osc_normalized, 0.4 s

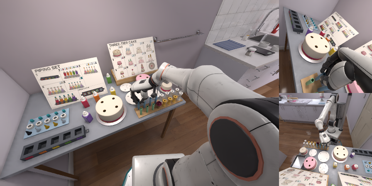R 480 135 908, 0 0 -100, 48 88 0, 5, tips 22 52 176, 33 79 178, 9 78 177, -14 60 80, -31 59 72. Base. Camera 22 153 1460, 70 -3 -72, -5 -100 0

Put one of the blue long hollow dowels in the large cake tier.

[0.002, 0.205, 0.421, 0.003, 0.005, 0.035, 1.00, 0.005, 0.016, -0.005, -0.002, -0.006, 0.005, 0.001, -0.013, -0.005, -0.005, 0.009, -0.004, 0.000, 0.000, 0.000, 0.000, 0.000, 0.000]
